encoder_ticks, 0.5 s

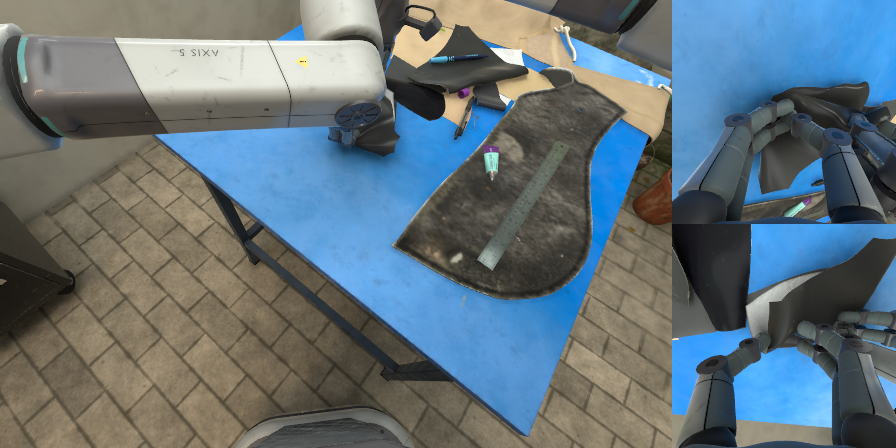R joints 129 25 -101 77 103 -88 -97, 782 -142 57, -1 0 -100, -85 53 1, 29, tips 0 -24 146, 12 23 147, -12 22 147. L joints 120 13 -96 96 75 -73 -122, 710 -94 16, 31 -16 -94, 83 -44 35, 0, tips 0 5 144, 12 2 144, -12 2 144. Torso joints 41. Camera 322 -10 412, 45 -9 -89, -10 -99 5
3515,2328,904,2924,3215,1051,941,29,0,-24,146,12,23,147,-12,22,147,3410,2192,952,3138,2902,1219,662,0,0,5,144,12,2,144,-12,2,144,41

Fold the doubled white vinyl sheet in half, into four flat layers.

3468,2310,899,2902,3183,1085,940,29,0,-24,145,12,23,147,-12,22,147,3407,2190,949,3135,2902,1221,661,0,0,-9,137,12,10,140,-12,9,140,41
